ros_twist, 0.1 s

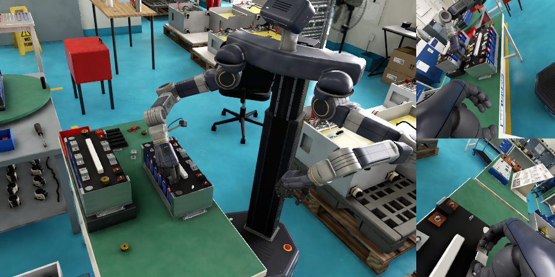R 462 -212 136, -2 1 -100, 51 86 0, 28, tips 15 25 124, 24 68 125, 7 69 125, -10 41 60, -21 39 55. L 413 228 233, 0 0 -100, 0 100 0, 29, tips 15 -25 124, 23 -68 125, 6 -69 125, -10 -41 66, -22 -39 60. Base. Camera 1236 391 962, -72 -42 -55, -54 84 6

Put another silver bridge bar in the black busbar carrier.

right_twist: {linear: {x: 0.001, y: 0.006, z: 0.030}, angular: {x: 0.00, y: 0.00, z: 0.00}}
right_gripper: {position: 0.035}
right_thumb: {thumb_x: 0.000, thumb_y: 0.000, thumb_z: 0.000}
right_index: {index_x: 0.000, index_y: 0.000, index_z: 0.000}
right_middle: {middle_x: 0.000, middle_y: 0.000, middle_z: 0.000}
right_ring: {ring_x: 0.000, ring_y: -0.002, ring_z: 0.025}
right_little: {little_x: 0.000, little_y: 0.000, little_z: 0.000}
left_twist: {linear: {x: 0.000, y: 0.000, z: 0.000}, angular: {x: 0.00, y: 0.00, z: 0.00}}
left_gripper: {position: 0.029}
left_thumb: {thumb_x: 0.000, thumb_y: 0.000, thumb_z: 0.000}
left_index: {index_x: 0.000, index_y: 0.000, index_z: 0.000}
left_middle: {middle_x: 0.000, middle_y: 0.000, middle_z: 0.000}
left_ring: {ring_x: 0.000, ring_y: 0.000, ring_z: 0.000}
left_little: {little_x: 0.000, little_y: 0.000, little_z: 0.000}
cmd_vel: {linear: {x: 0.000, y: 0.000}, angular: {z: 0.00}}
